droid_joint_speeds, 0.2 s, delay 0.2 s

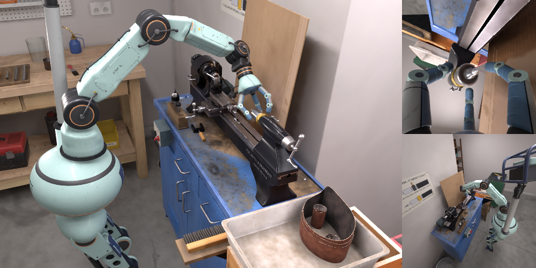R joints 0 37 76 -49 67 25, 605 -179 1106, 6 -70 -71, 100 -1 10, 67, tips 0 -42 147, 37 21 146, -34 21 146. Torso joints 312. Base. Camera -49 -1218 1755, 32 79 -52, 93 -37 0

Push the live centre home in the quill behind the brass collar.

[-0.08, -0.14, -0.04, 0.07, 0.18, -0.10, 0.53, 0.000, 0.000, 0.000, 0.000, 0.000, 0.000, 0.000, 0.000, 0.000, 0.000, 0.000, 0.000, 0.00]
